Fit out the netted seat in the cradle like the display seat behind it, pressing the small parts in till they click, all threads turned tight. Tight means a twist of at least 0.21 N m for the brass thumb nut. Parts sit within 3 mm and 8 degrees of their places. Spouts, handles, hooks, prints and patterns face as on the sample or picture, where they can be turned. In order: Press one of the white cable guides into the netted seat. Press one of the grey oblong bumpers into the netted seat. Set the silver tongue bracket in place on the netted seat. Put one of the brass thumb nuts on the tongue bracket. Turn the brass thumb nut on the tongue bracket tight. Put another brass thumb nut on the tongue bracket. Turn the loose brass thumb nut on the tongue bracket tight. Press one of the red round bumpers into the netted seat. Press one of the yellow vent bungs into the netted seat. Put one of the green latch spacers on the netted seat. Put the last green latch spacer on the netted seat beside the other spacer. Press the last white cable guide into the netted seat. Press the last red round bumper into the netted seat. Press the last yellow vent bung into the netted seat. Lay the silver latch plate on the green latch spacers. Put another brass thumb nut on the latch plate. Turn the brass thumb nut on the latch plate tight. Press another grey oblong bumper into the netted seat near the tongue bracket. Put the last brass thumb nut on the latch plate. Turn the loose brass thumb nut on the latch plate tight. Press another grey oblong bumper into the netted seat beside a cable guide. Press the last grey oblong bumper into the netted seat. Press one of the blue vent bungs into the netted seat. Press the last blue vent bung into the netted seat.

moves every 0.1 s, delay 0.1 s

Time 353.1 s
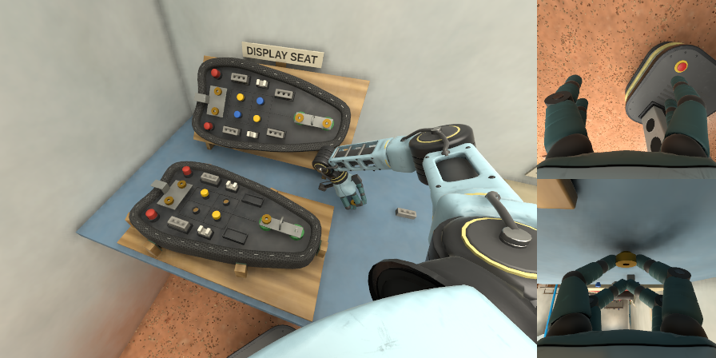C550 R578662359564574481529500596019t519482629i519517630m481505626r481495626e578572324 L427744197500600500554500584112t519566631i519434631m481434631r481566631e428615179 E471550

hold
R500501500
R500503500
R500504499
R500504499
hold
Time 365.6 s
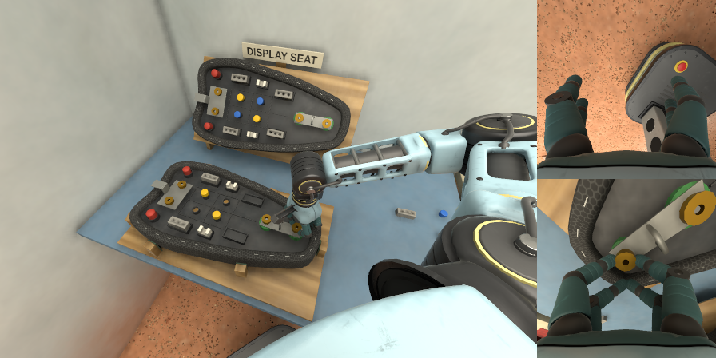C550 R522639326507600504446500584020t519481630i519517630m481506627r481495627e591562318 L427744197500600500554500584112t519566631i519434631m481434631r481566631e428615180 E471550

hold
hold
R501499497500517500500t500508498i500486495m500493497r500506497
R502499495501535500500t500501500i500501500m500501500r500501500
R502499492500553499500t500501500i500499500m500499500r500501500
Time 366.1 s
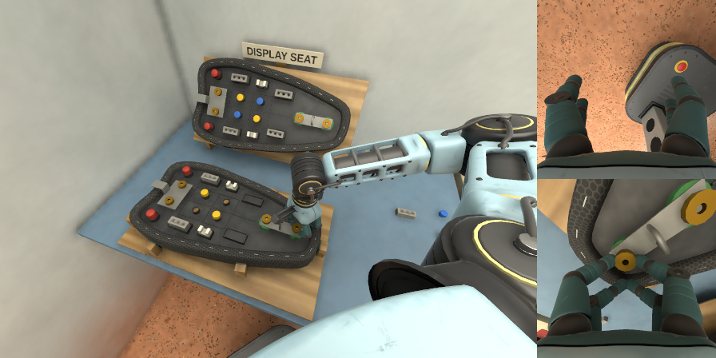C550 R522639326507600504449500586020t519481630i519517630m481506627r481495627e591562318 L427744197500600500554500584112t519566631i519434631m481434631r481566631e428615180 E471550

R501499490500563499500i500499500
R499500489500569500500
R498500489500572500500m500498499
R496500490500573500500i500497499e499500500
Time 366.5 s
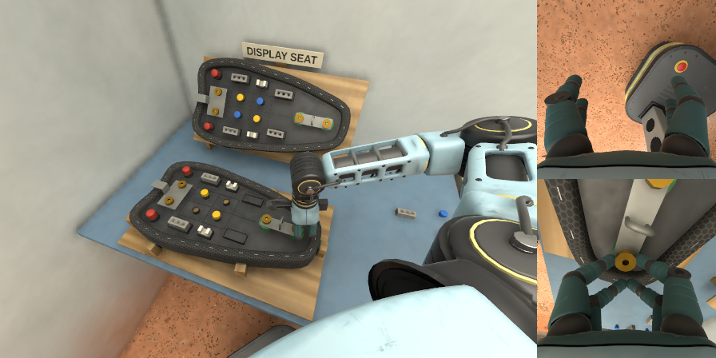C550 R522639322508600498521500598023t519480631i519519631m481507628r481493628e591564318 L427744197500600500554500584112t519566631i519434631m481434631r481566631e428615180 E471550

R495500491500572500500t500503499
R493500492500567500500i500496499
R494500494500556500500t500497499i500502499m500504500r500496500
R498499497500523500500t500494500i500504499m500513502r500487502
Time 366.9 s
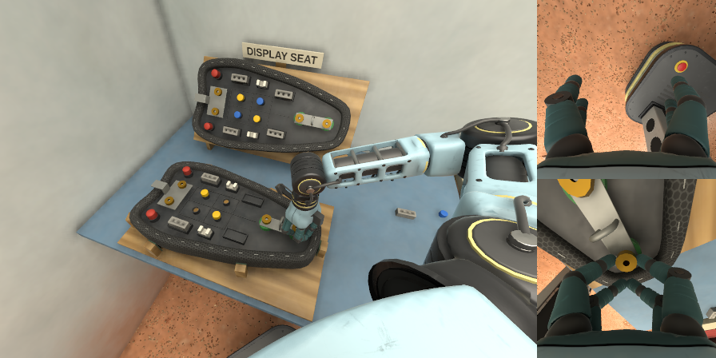C550 R521639320505600493579500561023t519480631i519519631m481507628r481493628e591564317 L427744197500600500554500584112t519566631i519434631m481434631r481566631e428615180 E471550

R502499500500488500500t500492500i500505499m500514503r500485503
R505499503500457500500t500496501i500505500m500513503r500487503
R506500505500440500500t500500501i500502501r500492502
R506500507500432500500i500501501m500505501r500495501
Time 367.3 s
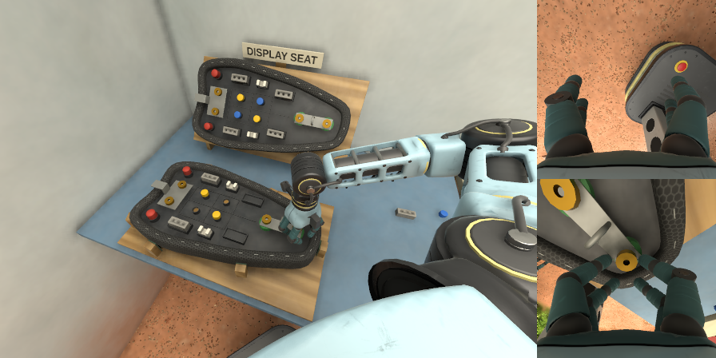C550 R521639320505600493582500557035t519473631i519524630m481520630r481480630e591564317 L427744197500600500554500584112t519566631i519434631m481434631r481566631e428615180 E471550

R505500508500429500500t500502500
R503499509500428500500e499495502
R501499510500428500500t500506500i500495500m500495500r500505500
R500500509500433500500t500505500
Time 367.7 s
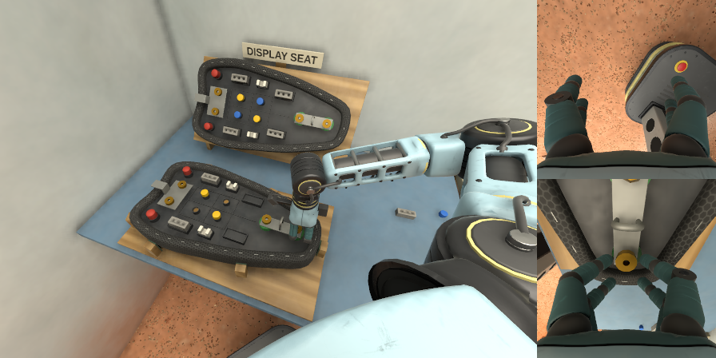C550 R522639323508600499508500600034t519475631i519525631m481524631r481476631e591563318 L427744197500600500554500584112t519566631i519434631m481434631r481566631e428615180 E471550

R499500507500444500500t500505500i500495500m500495500r500505500
R500500503501477500500t500504499i500495499m500495499r500505499
R501500498501512500500t500514495i500480492m500481492r500519492
R502500494500543500500t500523489i500468483m500468483r500532483
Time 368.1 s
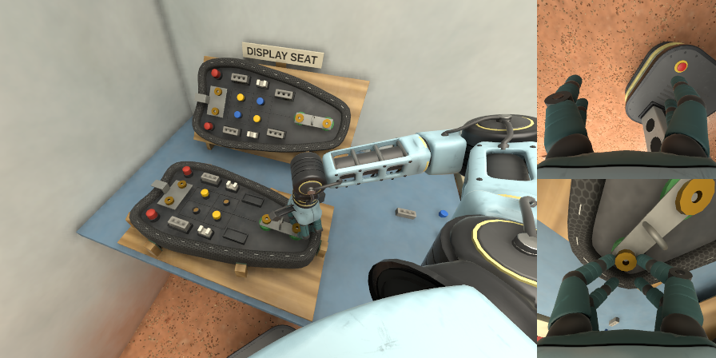C550 R522639325507600504458500591024t519479631i519520631m481518631r481483631e591563318 L427744197500600500554500584112t519566631i519434631m481434631r481566631e428615180 E471550

R501499491500560500500t500524489i500467482m500471483r500529483
R499499490500568500500t500522491i500470485m500483491r500517491
R497499490500572500500t500519492i500473487m500487493r500513493e500501500
R495499490500573500500t500517494i500476490m500489495r500510495e500500500
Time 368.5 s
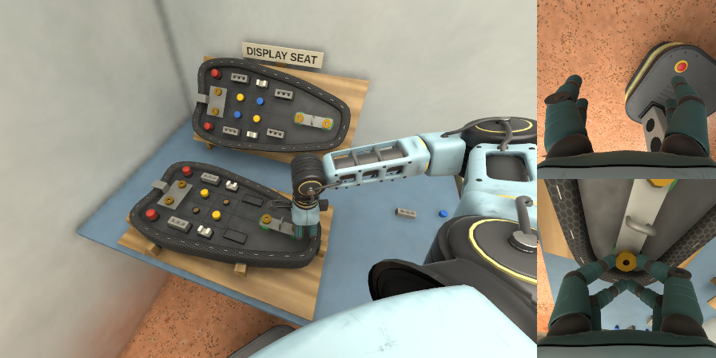C550 R522639322508600498521500598020t519482630i519518630m481505626r481495626e591564318 L427744197500600500554500584112t519566631i519434631m481434631r481566631e428615180 E471550

R494499491500572500500t500515495i500479491m500492496r500508496e500499500
R493499493500567500500t500514495i500481492m500493497r500506497
R493499495500556500500t500510497i500486495m500496498r500504498
R497499498500523500500t500503499i500495498m500498499r500502499
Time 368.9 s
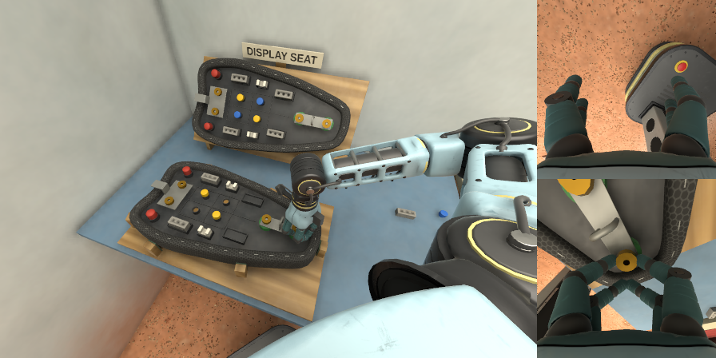C550 R521640319505600493584500554021t519481630i519518630m481506627r481494626e591564318 L427744197500600500554500584112t519566631i519434631m481434631r481566631e428615180 E471550

R502499500500488500500t500499500i500501500m500501500r500499500
R505499503500457500500t500497500i500503500m500503500r500497500
R507499505500440500500t500495500i500504500m500505500r500496500
R506500507500432500500t500494500i500506500m500512502r500488502
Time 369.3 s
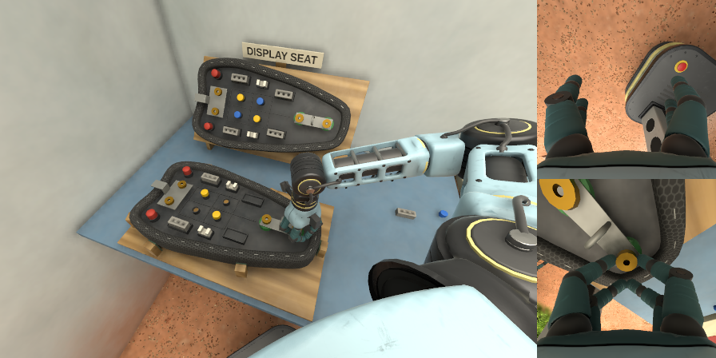C550 R521639320506600494577500564026t519479631i519521631m481508627r481492627e591564317 L427744197500600500554500584112t519566631i519434631m481434631r481566631e428615180 E471550

R505500508500429500500t500497500i500503500m500513503r500487503
R503500509500428500500m500512503r500488503
R501500510500428500500t500504501i500496501m500502503r500498503e498495502
R499500509500433500500t500504500i500496500m500499502r500501502
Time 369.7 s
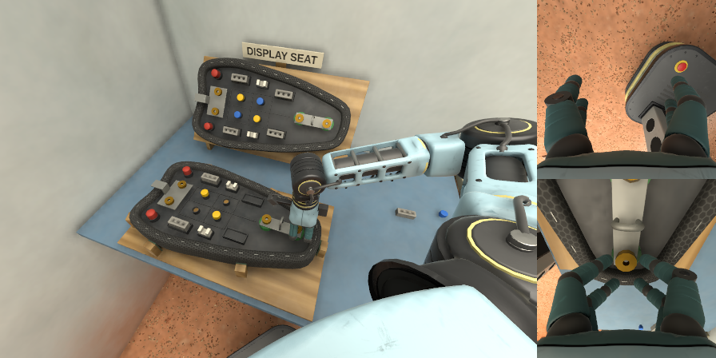C550 R522639323508600500508500600034t519475631i519525631m481521630r481479630e591563318 L427744197500600500554500584112t519566631i519434631m481434631r481566631e428615180 E471550

R498499507500444500500t500505500i500495500
R499499502500477500500t500501500i500498500m500499500r500501500
R501499498500512500500t500510497i500486495m500486495r500513495
R502500494500543500500t500521491i500471486m500471485r500529485
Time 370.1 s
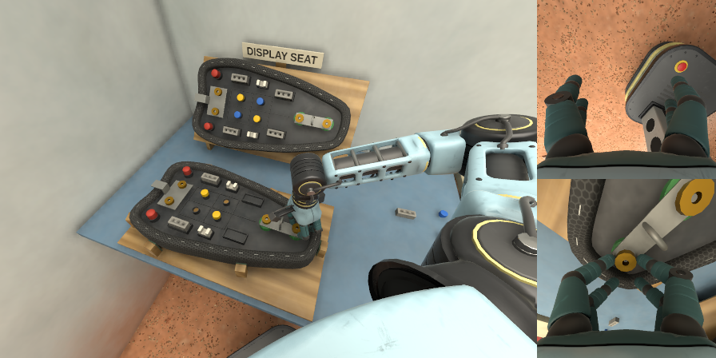C550 R522639325507600504458500591026t519479631i519520631m481519631r481482631e591563318 L427744197500600500554500584112t519566631i519434631m481434631r481566631e428615180 E471550

R502500491500560500500t500526487i500464479m500466479r500534479
R500499490500569500500t500523489i500468482m500479486r500522486
R498499489500571500500t500522491i500469484m500482490r500518490
R496499490500572500500t500520492i500470485m500484491r500516491
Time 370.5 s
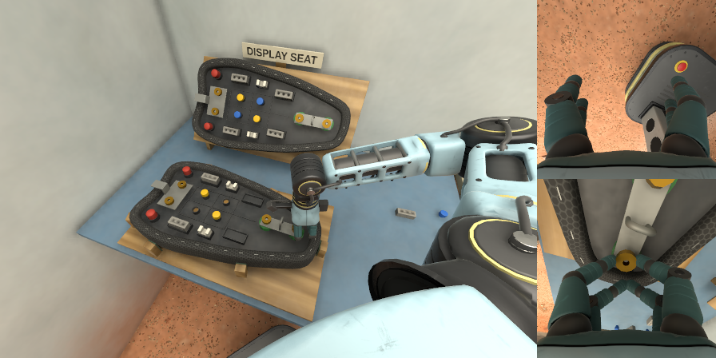C550 R522640322508600498521500598020t519481630i519518630m481505625r481495625e591564317 L427744197500600500554500584112t519566631i519434631m481434631r481566631e428615180 E471550

R494499491500572500500i500471486m500485492r500516492e500500500
R493499493500567500500t500518493i500473487m500486493r500514493e500500500
R493499494500556500500t500514496i500480492m500490495r500510495e500500500
R497499497500524500500t500504499i500493498m500496498r500503498e500500500
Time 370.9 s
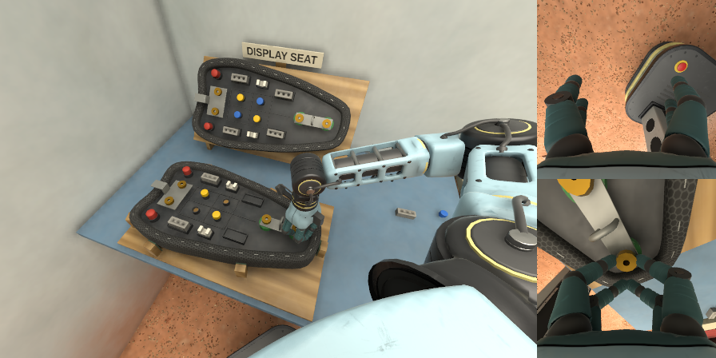C550 R521640320505600494579500561020t519482630i519518630m481506626r481495626e591564317 L427744197500600500554500584112t519566631i519434631m481434631r481566631e428615180 E471550

R502499500500488500500t500499500i500501500m500501500r500499500
R505499503500457500500t500497500i500503500m500503500r500497500
R507500505500440500500t500495500i500504500m500504500r500496500
R506500507500432500500
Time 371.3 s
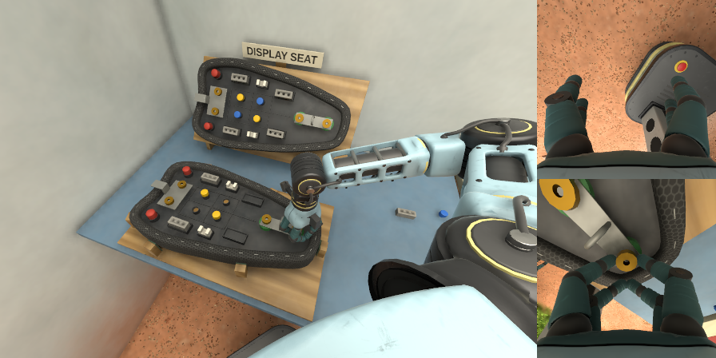C550 R521639320505600493582500557025t519480630i519520631m481508627r481493627e591564317 L427744197500600500554500584112t519566631i519434631m481434631r481566631e428615180 E471550

R505500508500429500500t500500499
R503500509500428500500t500501500m500509502r500490502e498495502
R501499510500428500500t500503500i500496500m500508504r500492504
R499499509500433500500t500503501
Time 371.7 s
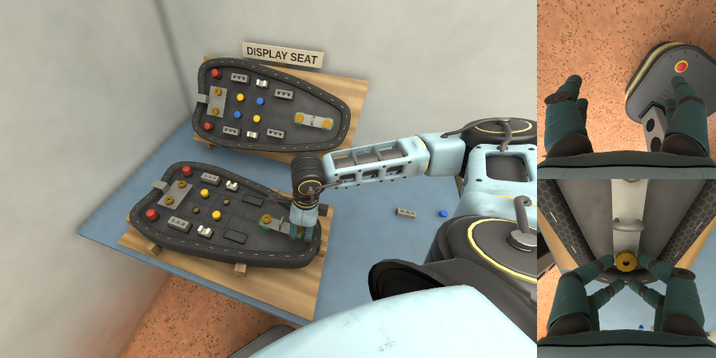C550 R522640323508600500508500600030t519477630i519523631m481514628r481486628e591563318 L427744197500600500554500584112t519566631i519434631m481434631r481566631e428615180 E471550

R498499507500444500500t500503501
R500500502500477500500t500502500i500495499m500497500r500503500
R502500498500512500500t500517493i500475489m500475489r500525489
R502500494500543500500t500529484i500459473m500460473r500540473
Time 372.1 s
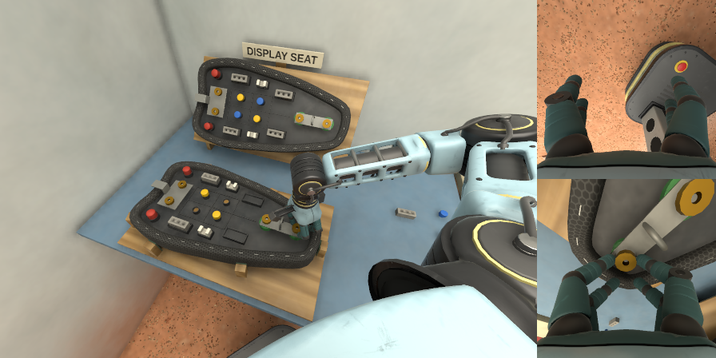C550 R522639325507600503458500591024t519479631i519519631m481516630r481484630e591563318 L427744197500600500554500584112t519566631i519434631m481434631r481566631e428615180 E471550

R502500491500560499500t500529484i500460472m500465474
R500499490500568499500t500525488i500463478m500476484r500524484
R498499489500571500500t500522491i500467482m500479488r500520488
R496499490500572500500t500520492i500469484m500482490r500518490
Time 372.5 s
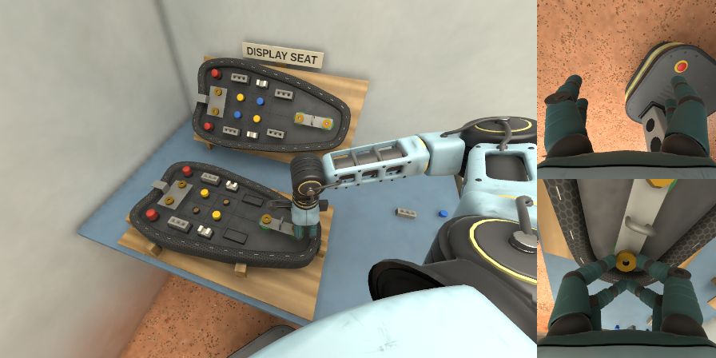C550 R522640322508600498521500598019t519482630i519517630m481505626r481495626e591564318 L427744197500600500554500584112t519566631i519434631m481434631r481566631e428615180 E471550

R494499491500572500500t500519493i500471486m500484491r500516491e500500500
R493499492500567500500t500516494i500474488m500487493r500514493e500499500
R493499494500559500500t500515495i500477490m500489495r500511495
R495499496500541500500t500512496i500480492m500492496r500508496
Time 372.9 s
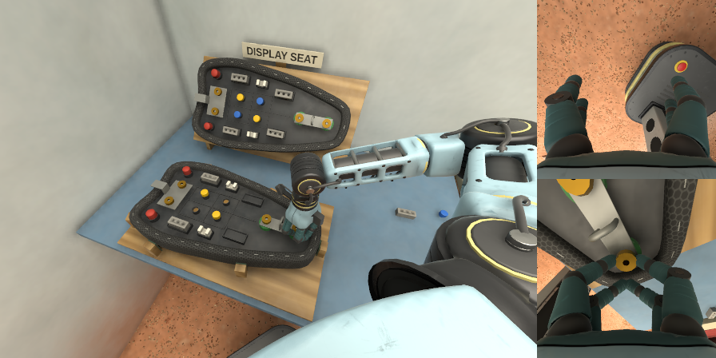C550 R521639320505600493579500561020t519481630i519518630m481505627r481494627e591564317 L427744197500600500554500584112t519566631i519434631m481434631r481566631e428615180 E471550

Rt500510497i500482493m500494497r500506497
Rt500509497i500485494m500496498r500504498
Rt500508498i500486495m500498499r500502499
Rt500507498i500488496m500499500r500501500
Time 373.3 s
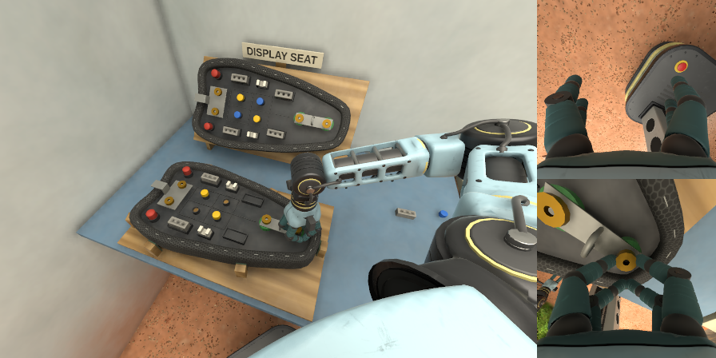C550 R520640319503600492595500530021t519481630i519518630m481506627r481494627e591564317 L427744197500600500554500584112t519566631i519434631m481434631r481566631e428615180 E471550

Rm500499500
R501500499500491500500t500504499i500494498m500499500r500501500
R503500500500475500500t500501500i500499500m500499500r500501500
R505500502500457500500t500498500i500502500m500502500r500498500
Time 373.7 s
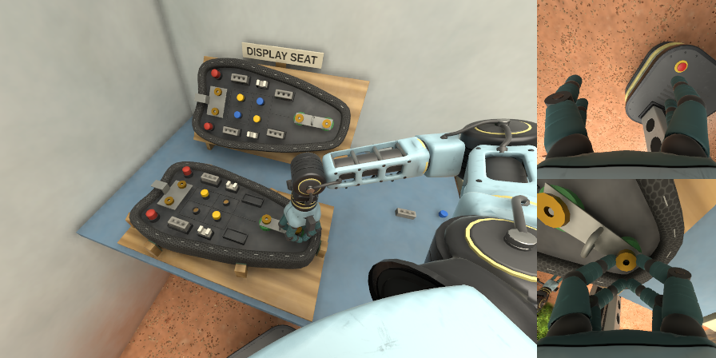C550 R520640319503600492594500534022t519481630i519519631m481507628r481493628e591564317 L427744197500600500554500584112t519566631i519434631m481434631r481566631e428615180 E471550

R507500504500442500500t500496500i500504500m500504500r500496500
R507500507500433500500t500493500i500505500m500511501r500489501
R506499508500429500500t500496500i500506500m500513502r500487502
R504499509500428500500t500499500i500502500m500512502r500488502
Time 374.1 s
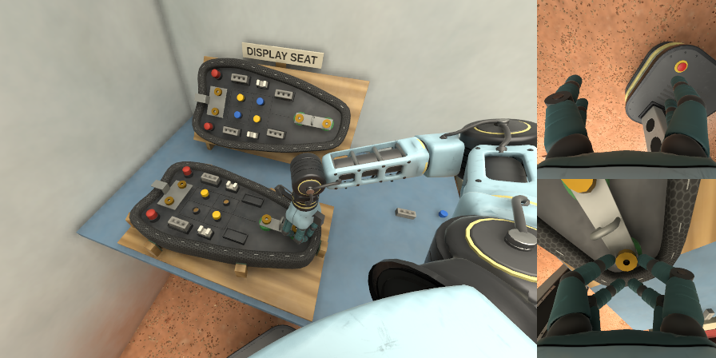C550 R522640320507600495563500577030t519477631i519523631m481511628r481489628e591564317 L427745197500600500554500584112t519566631i519434631m481434631r481566631e428615180 E471550

R502499509500428500500m500508502r500492502e499495502
R500500509500431500500t500504500i500495500m500499501r500501501
R498500508500436500500m500497501r500503501
Rt500504500i500495500
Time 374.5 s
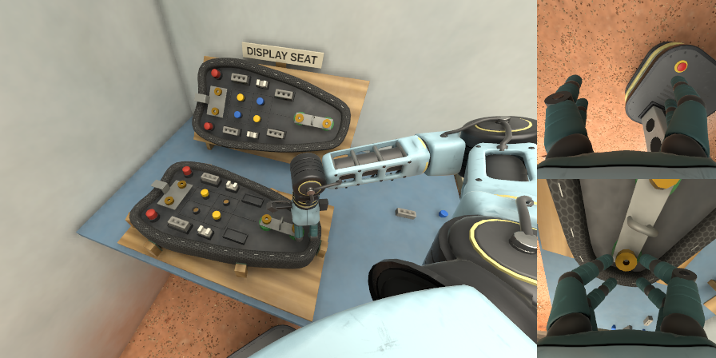C550 R523639324508600502479500598030t519477631i519523631m481521631r481479631e591563318 L427744197500600500554500584112t519566631i519434631m481434631r481566631e428615180 E471550

R500500500500494500500t500504500i500496500r500502500
R502499495500529500500t500503499i500494498m500494498r500506498
R502499492500553500500t500514495i500478491m500477491r500523491
R501500490500565500500t500524488i500464479m500464479r500536479
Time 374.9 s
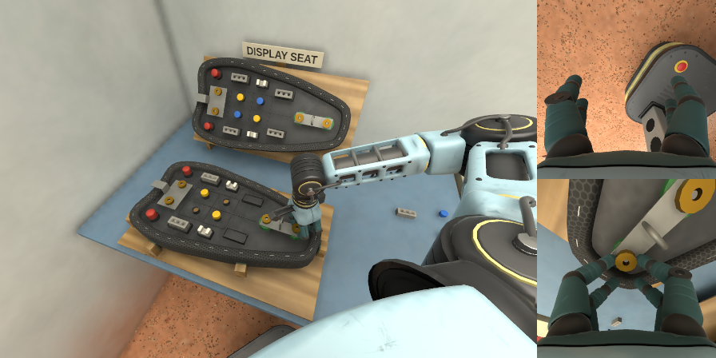C550 R522639325508600503467500594024t519480631i519520631m481518631r481482631e591563318 L427744197500600500554500584112t519566631i519434631m481434631r481566631e428615180 E471550

R499499490500570500500t500526487i500461476m500467478r500533478
R497499489500572500500t500524490i500465481m500478486r500522486
R495499490500573500500t500520492i500470485m500482490r500518490e499499500
R493499492500570500500t500517493i500473487m500485492r500514492
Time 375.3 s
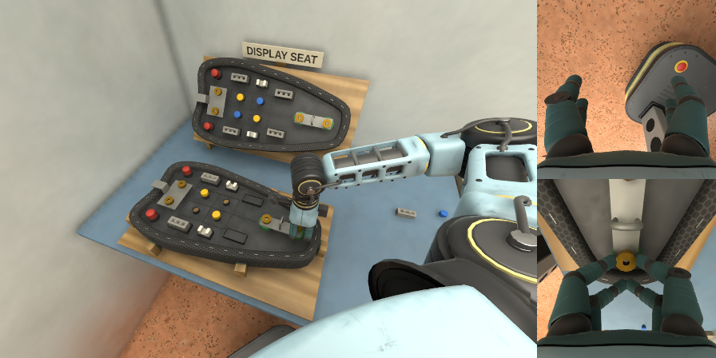C550 R522640321508600497540500592019t519482630i519517630m481505626r481495626e591564317 L427744197500600500554500584112t519566631i519434631m481434631r481566631e428615180 E471550

R493499493500564500500t500515495i500476489m500489494r500511494
R495499496t500508498i500487496m500494497r500506497
R499499499500506500500t500501500i500499500m500500499r500501500
R503499502500471500500t500498500i500502500m500502500r500498500
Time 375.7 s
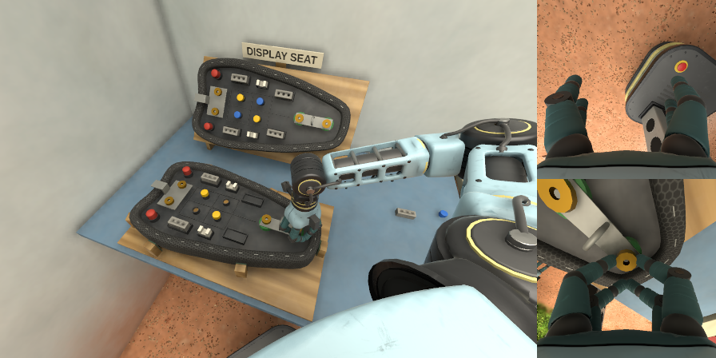C550 R520640319504600492590500544021t519481630i519518631m481506627r481494627e591564317 L427744197500600500554500584112t519566631i519434631m481434631r481566631e428615180 E471550

R506500504500447500500t500496500i500504500m500503500r500496500
R507500506500435500500t500494500i500505500m500511502r500489502
R506500508500430500500t500494501i500505500m500513503r500487503
R504499509500428500500t500498501i500503500m500513503r500487503
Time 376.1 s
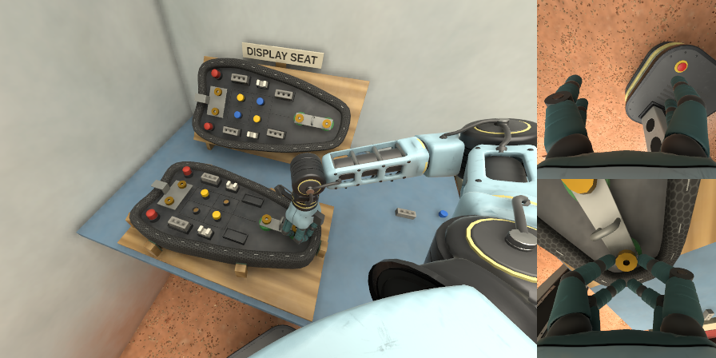C550 R522640321507600495555500583031t519476630i519523631m481512628r481488628e591564317 L427745197500600500554500584112t519566631i519434631m481434631r481566631e428615180 E471550

R502499509500427500500i500501500m500509502r500491502
R500499509500430500500t500505500i500495500m500499502r500501502e499495502
R499500508500436500500t500505500m500497501r500503501
Rt500505500i500495500
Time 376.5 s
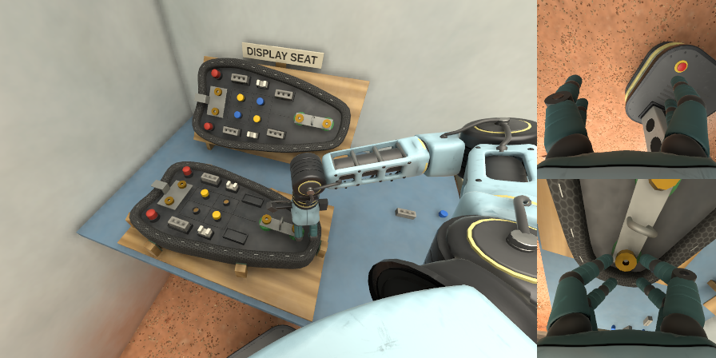C550 R522640324508600502479500598030t519477631i519523631m481521631r481479631e591563318 L427744197500600500554500584112t519566631i519434631m481434631r481566631e428615180 E471550

R500500500500495500500t500504499i500495499m500495499r500505499
R502500495500529500500t500513495i500481493m500481492r500519492
R502500492500553500500t500516493i500476489m500476489r500524489
R501499490500565500500i500478490m500482491r500518491
